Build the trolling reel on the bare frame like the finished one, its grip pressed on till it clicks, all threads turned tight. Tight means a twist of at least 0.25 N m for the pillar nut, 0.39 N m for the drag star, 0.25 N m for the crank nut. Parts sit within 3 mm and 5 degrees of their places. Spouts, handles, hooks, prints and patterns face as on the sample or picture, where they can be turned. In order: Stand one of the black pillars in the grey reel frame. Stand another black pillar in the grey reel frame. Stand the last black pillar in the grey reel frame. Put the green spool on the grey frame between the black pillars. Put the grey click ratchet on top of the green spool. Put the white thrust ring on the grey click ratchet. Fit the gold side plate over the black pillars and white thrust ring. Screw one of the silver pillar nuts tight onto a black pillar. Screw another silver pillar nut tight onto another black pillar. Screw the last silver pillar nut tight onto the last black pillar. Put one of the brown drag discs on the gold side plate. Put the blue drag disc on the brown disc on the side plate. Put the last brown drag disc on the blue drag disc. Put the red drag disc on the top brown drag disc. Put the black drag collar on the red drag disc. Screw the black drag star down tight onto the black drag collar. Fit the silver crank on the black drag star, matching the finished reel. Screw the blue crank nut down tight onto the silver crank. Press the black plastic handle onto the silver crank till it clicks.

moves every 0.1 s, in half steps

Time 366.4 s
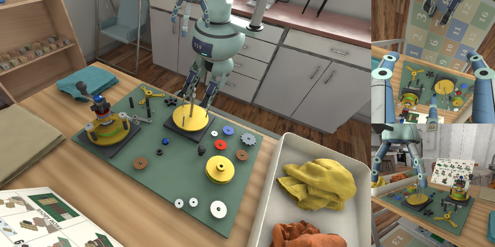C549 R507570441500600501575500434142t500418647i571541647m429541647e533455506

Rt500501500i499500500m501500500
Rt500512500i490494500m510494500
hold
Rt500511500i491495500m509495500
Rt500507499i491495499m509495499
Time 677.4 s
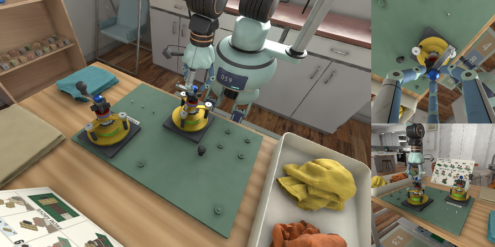C549 R513591370500600500543500591034t500475646i521512646m478513647e548462415

R500500500500442500500i500500501
R500500500500420500500
R500500500500404502500
R500500500500396502500
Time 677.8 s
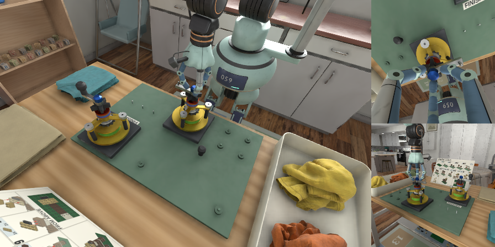C549 R513591370500600500487500599034t500475646i522513647m479512647e548462415

R500500502500398500500t500504501i495497500m504497500
R500500502502414500500
R500500500500440500500t500504500i495497499m504498500
R500502498500470500500t500506500i495497500m505498500
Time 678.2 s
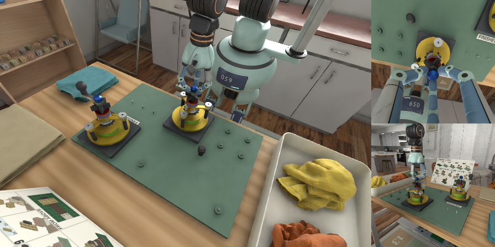C549 R513591370500600500429500570025t500479647i517510647m482510647e548462415

Rt500503499i497498499m502499499
R500502500t500511495i486492493m513492493
R500502500500500500500t500520489i475485483m525486483
Rt500523487i471483479m528484480
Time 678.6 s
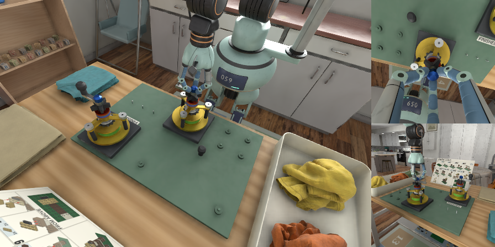C549 R513592370500600500428500569018t500483646i514508646m485508645e548462415

Rt500523487i472483479m528484480
Rt500523486i471483478m529484479
Ri471483477m529484478
R500498500500504500500t500524485i470482476m530484477
R500498500500514500500t500525484i469481474m532483475
R500500500500526500500t500526484i468480473m533482474
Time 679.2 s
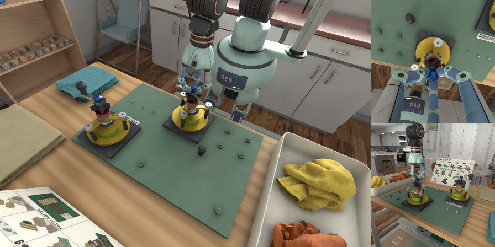C549 R513592370500600500433500575018t500483645i514508646m486509645e548462415

R500498500500532500500t500527483i467481471m533481473
R500498500500536500500i466481471m532480473
R500500500500534500500i465483471m531479474
R500498500500532500500m529478474
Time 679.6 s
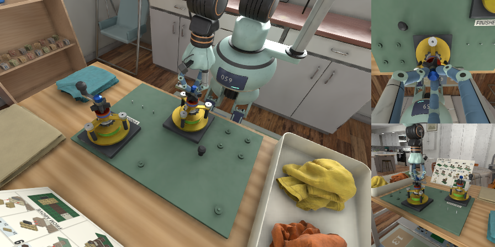C549 R513592370500600500454500589017t500483645i516506646m488511645e548462414

R498498500500530500500t500526484i464485472
R498498500500528500500
R498498500498526500500
R498498500498522500500i464485472m528477475
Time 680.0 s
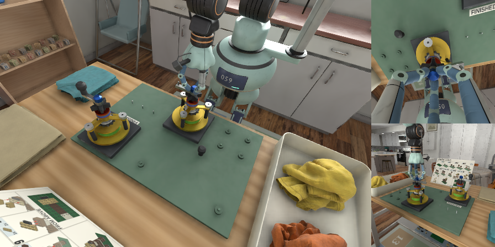C549 R513592370500600500473500596018t500483645i516506646m488511645e548462415

R500498500500512500500
hold
Ri463487472m527476475
hold
hold
Ri463488472m526475476
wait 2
